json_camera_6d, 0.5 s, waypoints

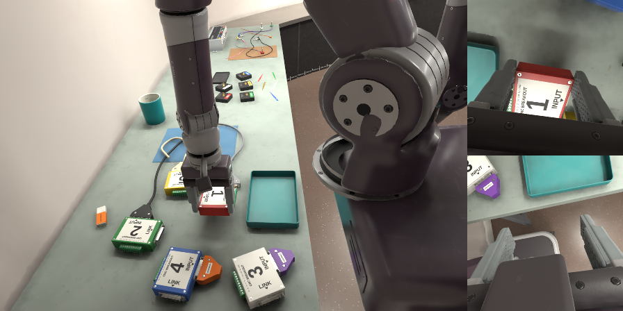R 229 36 604, -49 65 58, 11 -61 78, 86. L -46 111 670, 9 82 56, -99 1 15, 69. Camera 555, -10 -79 -61
{"right": {"position": [0.229, 0.036, 0.604], "rotation": [-0.863, -0.449, -0.231, 0.109, -0.613, 0.783], "gripper": 0.086}, "left": {"position": [-0.046, 0.111, 0.670], "rotation": [-0.119, 0.567, -0.815, -0.989, 0.006, 0.149], "gripper": 0.069}}

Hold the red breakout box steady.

{"right": {"position": [0.228, 0.036, 0.604], "rotation": [-0.863, -0.450, -0.231, 0.110, -0.613, 0.783], "gripper": 0.086}, "left": {"position": [-0.010, 0.101, 0.670], "rotation": [-0.616, 0.484, -0.621, -0.785, -0.310, 0.536], "gripper": 0.060}}
